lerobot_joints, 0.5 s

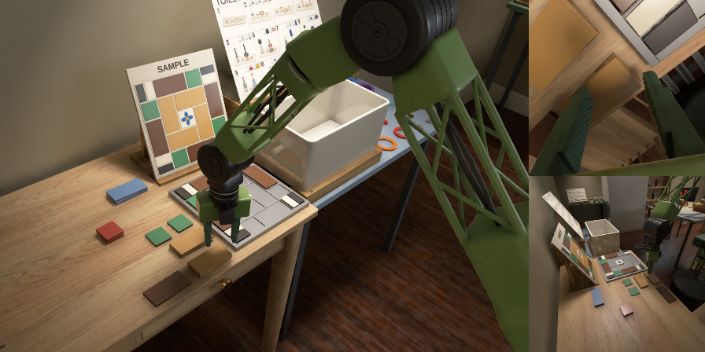R joints -4 39 109 0 31 36, 810 57 47, 0 0 -100, -52 -85 0, 50. Torso joints 533. Base. Camera 242 667 890, 48 -63 -61, -74 -66 10
{"j1.pos": -4.4, "j2.pos": 39.4, "j3.pos": 109.2, "j4.pos": 0.0, "j5.pos": 31.5, "j6.pos": 36.0, "grip.pos": 48, "t1.pos": 532.6, "forward.pos": 0.0, "left.pos": 0.0, "turn_left.pos": 0.0}

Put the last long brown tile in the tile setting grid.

{"j1.pos": -11.5, "j2.pos": 40.3, "j3.pos": 107.0, "j4.pos": 0.6, "j5.pos": 32.8, "j6.pos": 82.6, "grip.pos": 48, "t1.pos": 532.6, "forward.pos": 0.0, "left.pos": 0.2, "turn_left.pos": 0.0}
